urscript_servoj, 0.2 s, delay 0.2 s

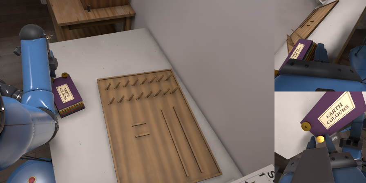R joints -44 19 83 0 -102 107, 416 111 80, 0 -1 -100, -89 -46 1, 35. L joints 1 -23 93 74 -71 31, 312 15 38, 23 -91 -35, -75 7 -66, 0. Torso joints 761. Base. Camera 92 -386 758, 56 19 -81, 46 -88 11
servoj([-0.7736, 0.3299, 1.4485, -0.0062, -1.7870, 1.8636]) # right
rq_move(159) # right
servoj([0.0131, -0.3984, 1.6290, 1.2979, -1.2441, 0.5332]) # left
rq_move(255) # left
set_torso([0.761])
set_base([0.000, 0.000, 0.0000])

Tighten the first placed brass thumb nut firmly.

servoj([-0.7086, 0.3540, 1.4659, -0.0058, -1.8191, 1.5830]) # right
set_base([0.000, 0.000, 0.0002])
